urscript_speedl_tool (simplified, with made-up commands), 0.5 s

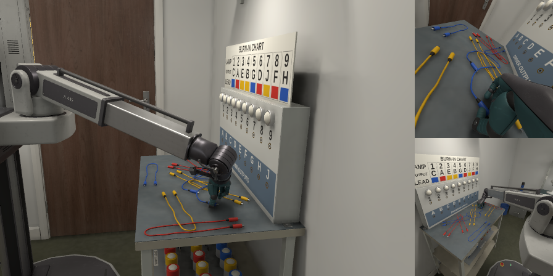R 25 468 969, -9 100 1, 6 0 100, 7, tips 18 29 104, 18 67 105, 6 36 86, -9 31 78, -18 32 70. Base. Camera 469, 1 23 97, 100 -2 0

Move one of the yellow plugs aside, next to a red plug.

speedl(in_tool([-0.056, 0.066, -0.079, -0.05, -0.13, 0.81]), a=5)
rq_move(233)
set_thumb([0.000, 0.000, 0.000])
set_index([0.001, -0.003, 0.001])
set_middle([0.000, 0.003, 0.001])
set_ring([0.000, 0.000, 0.000])
set_little([0.000, 0.000, 0.000])
set_base([0.000, 0.000, 0.000])
